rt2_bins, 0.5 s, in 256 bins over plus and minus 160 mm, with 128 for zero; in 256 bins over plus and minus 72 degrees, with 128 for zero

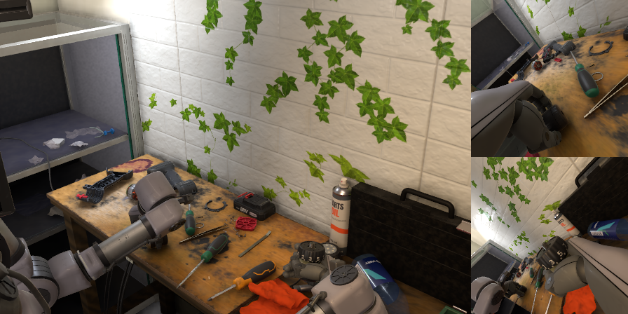R 567 -3 853, -47 87 -15, 88 44 -15, 0, tips 28 64 101, 26 108 122, 5 49 116, -11 54 122, -40 102 103. L 446 399 724, 0 0 -100, -8 -100 0, 36, tips 15 -22 124, 23 -73 125, 5 -72 125, -12 -43 56, -28 -40 51. Base. Camera 98 -654 1462, 44 79 -43, 86 -50 -3

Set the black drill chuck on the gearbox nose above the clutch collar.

0 128 128 128 128 128 128 255 128 128 128 128 128 128 128 128 128 128 128 128 128 128 128 128 128 128 128 128 128 144 126 145 131 129 118 130 128 118 130 128 129 128 128 129 128 128 128 128
